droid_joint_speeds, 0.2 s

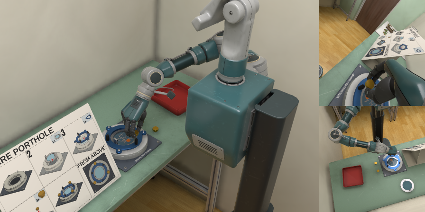R joints 73 50 -96 113 95 -42 -41, 417 -25 103, 4 6 -100, -6 100 5, 19, tips 15 29 124, 23 63 125, 6 62 126, -10 43 56, -22 41 51. Torso joints 792. Base. Camera -366 870 1112, 48 -64 -60, -78 -62 3

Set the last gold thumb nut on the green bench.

[-0.10, 0.72, -0.10, 0.66, -1.38, 0.37, 1.94, 0.96, 0.000, 0.000, 0.000, 0.000, 0.000, 0.000, 0.000, 0.000, 0.000, 0.000, 0.000, 0.000, 0.000, 0.000, 0.000, 0.000, 0.000, 0.000, 0.00]
